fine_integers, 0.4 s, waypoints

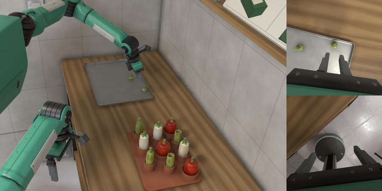R 396 -149 1040, 0 0 -100, 0 -100 0, 110. L 506 593 944, 24 15 -96, 53 -85 0, 28. Base. Camera 767 -844 1854, -13 81 -57, 98 19 5
39598,-14946,104001,31409,0,-29,11000,50616,59324,94395,-29194,-8333,-4210,2777,0,0,0

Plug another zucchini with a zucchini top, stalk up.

39629,-14968,103987,31422,-1,-37,11000,43492,70964,92665,-29283,-8347,-3874,2777,-8,1,-1
